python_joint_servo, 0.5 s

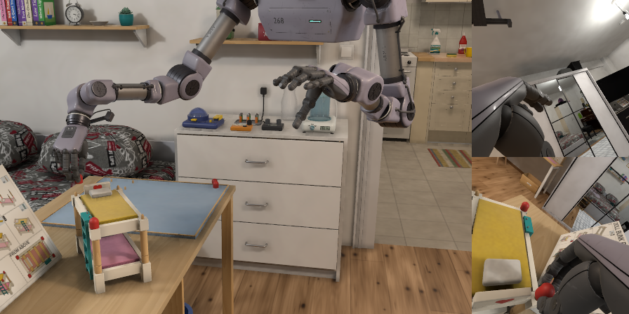R joints 27 19 68 39 -67 -39, 599 -370 227, -1 1 -100, 88 48 -1, 15, tips 15 32 124, 22 63 125, 5 61 125, -12 42 56, -28 40 51. L joints -17 6 137 22 -26 -4, 477 232 478, 80 -27 -54, -56 -1 -83, 96, tips 15 12 123, 26 -105 124, 5 -106 125, -16 -106 122, -40 -102 103. Torso joints 659. Base. Camera 1386 816 679, -75 -60 -28, -62 78 0
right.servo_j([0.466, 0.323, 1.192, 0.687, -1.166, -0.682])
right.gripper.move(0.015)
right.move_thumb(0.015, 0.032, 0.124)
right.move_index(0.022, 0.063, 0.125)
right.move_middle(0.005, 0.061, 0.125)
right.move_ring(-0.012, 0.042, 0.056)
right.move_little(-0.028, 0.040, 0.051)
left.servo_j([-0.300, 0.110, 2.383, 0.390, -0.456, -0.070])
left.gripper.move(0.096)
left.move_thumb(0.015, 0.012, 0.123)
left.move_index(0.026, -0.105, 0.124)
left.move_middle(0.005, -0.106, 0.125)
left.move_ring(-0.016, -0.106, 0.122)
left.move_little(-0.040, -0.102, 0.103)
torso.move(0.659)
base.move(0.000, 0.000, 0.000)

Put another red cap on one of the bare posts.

right.servo_j([0.510, 0.297, 1.083, 0.655, -1.090, -0.698])
right.gripper.move(0.000)
right.move_thumb(0.017, 0.048, 0.119)
right.move_index(0.021, 0.054, 0.122)
right.move_middle(0.005, 0.052, 0.121)
right.move_ring(-0.011, 0.041, 0.056)
right.move_little(-0.027, 0.040, 0.051)
left.servo_j([-0.300, 0.116, 2.382, 0.391, -0.455, -0.065])
